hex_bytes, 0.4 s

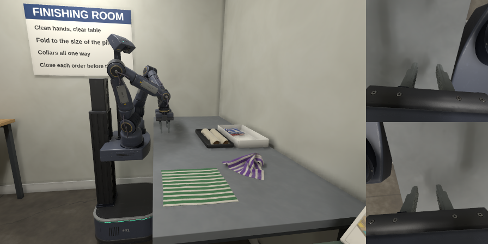R -111 338 1214, 3 100 0, 99 -3 15, 35. L -132 339 1349, 2 100 0, -99 2 -15, 36. Base. Camera 401, 0 22 97, 100 -1 0

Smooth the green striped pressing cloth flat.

7FC800801800800800AE2804800800800800800ABA7CF336800
